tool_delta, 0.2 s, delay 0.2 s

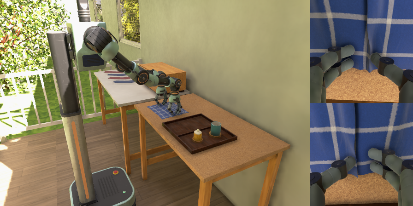R 135 661 1365, 1 100 0, 90 -1 44, 19, tips 0 -17 144, 12 18 145, -12 21 146. L 41 660 1545, 0 100 0, -90 0 -44, 24, tips 0 23 145, 12 -18 146, -12 -19 146. Base. Camera 677, -1 39 92, 100 2 0

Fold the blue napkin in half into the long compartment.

R499497505501500500486t500507499i500494499m500491499 L500501505500500500481t500488497i500506498m500508498 B500500500
